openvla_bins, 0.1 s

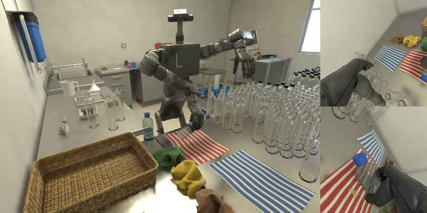R 208 116 1028, -22 95 23, 48 31 -82, 50, tips 17 14 125, 21 79 125, 4 80 126, -13 78 121, -27 75 109. L 444 -181 950, 4 92 38, -12 -37 92, 96, tips 15 12 123, 21 -106 124, 4 -106 125, -13 -107 122, -28 -104 102. Base. Camera 604, -4 -92 -38

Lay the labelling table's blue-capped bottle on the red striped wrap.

127 138 131 126 128 133 94 126 128 127 128 128 128 128 128 128 128 128 128 128 128 128 128 128 128 128 128 128 255 128 128 128 128 128 128 128 128 128 128 128 128 128 128 128 128 128 128
